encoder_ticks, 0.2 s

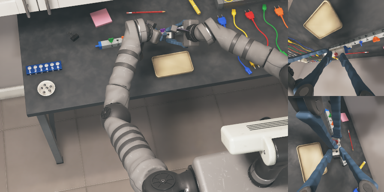R joints 67 13 -76 61 -136 53 -52, 763 21 124, 54 40 -74, 84 -16 52, 24. L joints 60 15 -50 56 -137 72 142, 771 68 135, 41 -46 -79, 69 72 -6, 28. Camera -281 392 1720, 44 -12 -89, -22 -98 2
2812,2200,1185,2746,497,2646,1458,24,2733,2222,1483,2682,494,2862,3663,28

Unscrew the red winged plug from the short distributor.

2812,2200,1185,2747,496,2645,1459,0,2740,2237,1454,2691,525,2842,3495,28
